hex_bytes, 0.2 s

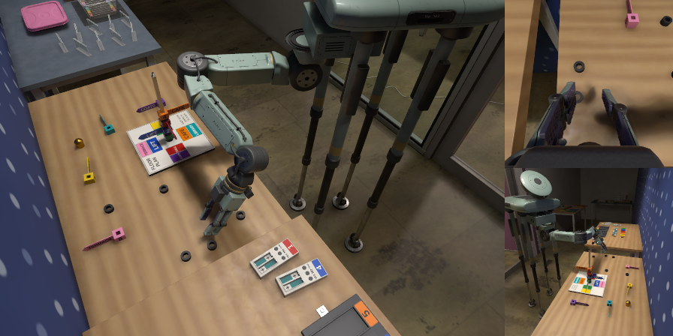R -124 858 528, -51 82 -27, -47 0 88, 45. Base. Camera 944, 0 76 65, 100 0 0

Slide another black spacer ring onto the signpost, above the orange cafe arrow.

79E71E8F184380B7AE9F4800800800
